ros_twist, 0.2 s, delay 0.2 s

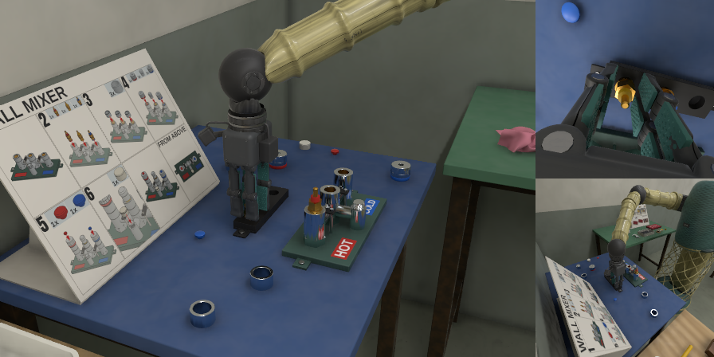R 880 171 894, 0 0 -100, 16 -99 0, 28. Camera 335 876 1390, 52 -73 -45, -82 -58 -1

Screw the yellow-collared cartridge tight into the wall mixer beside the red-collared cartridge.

twist: {linear: {x: 0.000, y: 0.000, z: 0.000}, angular: {x: 0.00, y: 0.00, z: 0.00}}
gripper: {position: 0.000}
